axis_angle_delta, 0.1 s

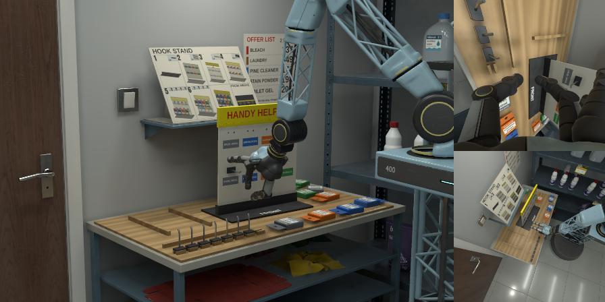R 305 -548 153, 7 -63 -78, 1 -78 63, 23, tips 0 -24 176, 30 124 157, 0 21 178, -30 123 159. Base. Camera 1481 1243 658, -51 -84 -17, -86 52 0

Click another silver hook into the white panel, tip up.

position: 1.6 1.8 -1.1; rotation: 0.98 0.09 0.16 11.8; gripper: 2.2; thumb: 0.0 0.0 0.0; index: 0.0 0.0 0.0; middle: 0.0 0.0 0.0; ring: 0.0 0.3 -0.3
